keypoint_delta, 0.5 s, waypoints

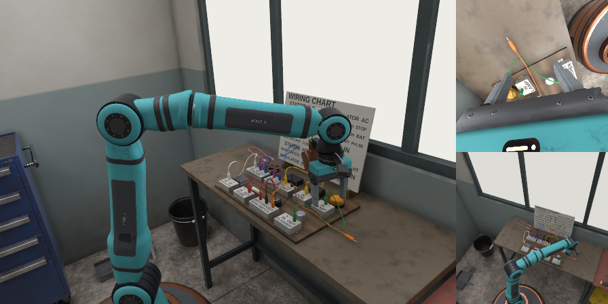R 246 519 817, 0 100 0, -96 0 -29, 80. Base. Camera 658, -4 39 92, 100 10 0

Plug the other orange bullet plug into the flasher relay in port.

R531515486540481481596482392
